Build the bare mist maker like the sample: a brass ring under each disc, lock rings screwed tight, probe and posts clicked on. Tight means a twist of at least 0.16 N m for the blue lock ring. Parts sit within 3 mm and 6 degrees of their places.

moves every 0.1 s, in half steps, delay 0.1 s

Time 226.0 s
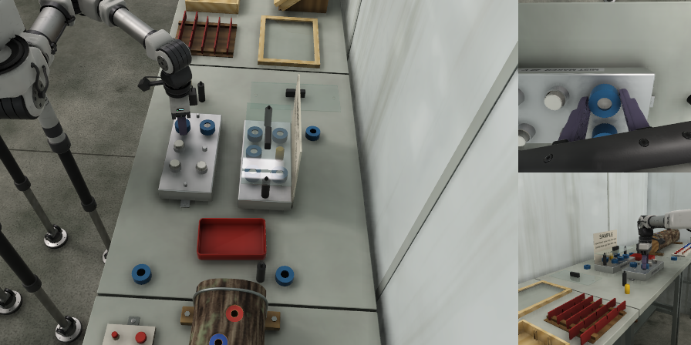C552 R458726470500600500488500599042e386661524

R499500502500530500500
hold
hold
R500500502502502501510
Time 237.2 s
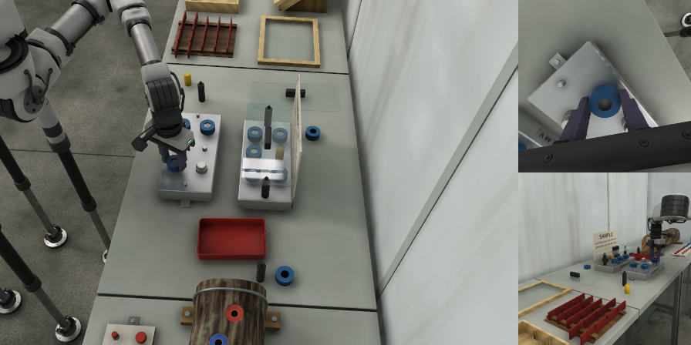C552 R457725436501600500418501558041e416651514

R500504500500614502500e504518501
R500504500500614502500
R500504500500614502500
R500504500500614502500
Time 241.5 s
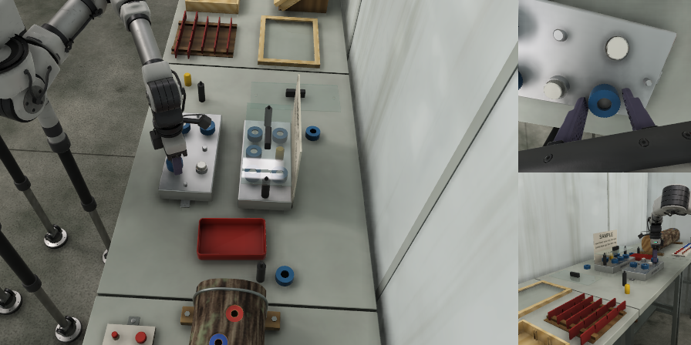C552 R457725435500600500544500410050e416644512

hold
hold
hold
hold
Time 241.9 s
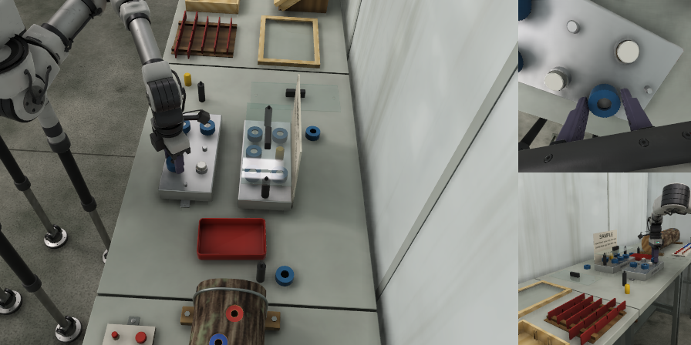C552 R457725436500600500556500417041e416643512

R500500500500506500500
R500500500500532500493
R500500500500562500500
R500500500500588500504
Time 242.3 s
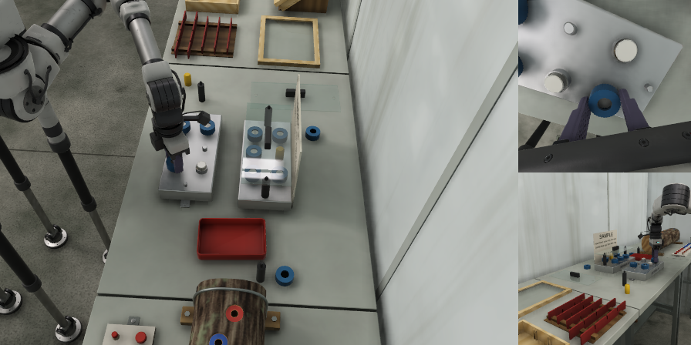C552 R457725436500600500547500412041e416643512

R500500500500606500500
R500500500500616500500
R500500500498618500500
R500500500498616500500e499522504
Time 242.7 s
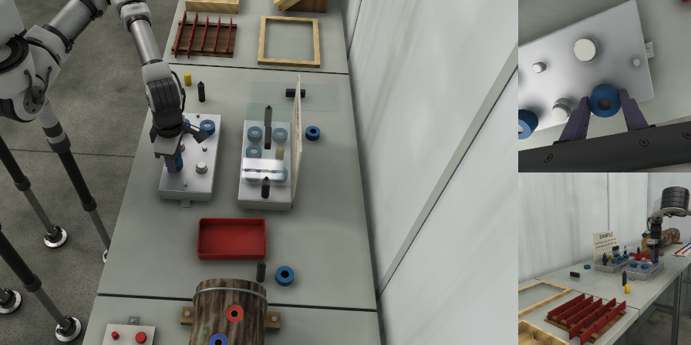C552 R457725436500600500474500403041e416645513

R500500500498616500500
R500500500498618500500
R500500500498618500500
R500500500500616502500
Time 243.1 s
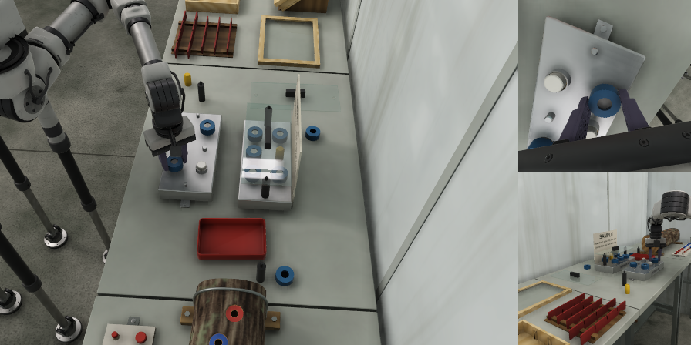C552 R457725436501600500409501458041e416649514

R500500500500616502500
R500500500500616502500
R500502500500616502500
R500502500500618502500
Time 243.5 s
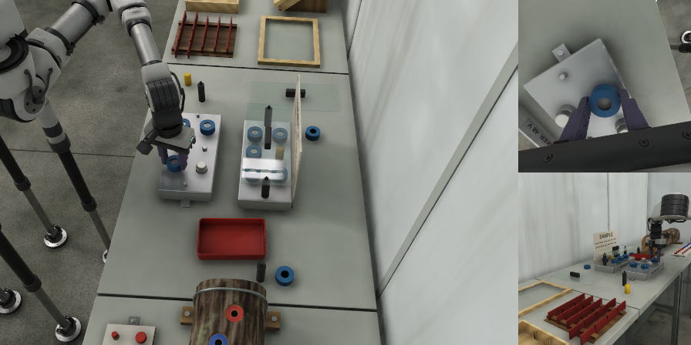C552 R457725436501600500409501542041e416651514

R500502500500618502500e502516501
R500502500500616502500
R500502500500616502500
R500502500500618500500
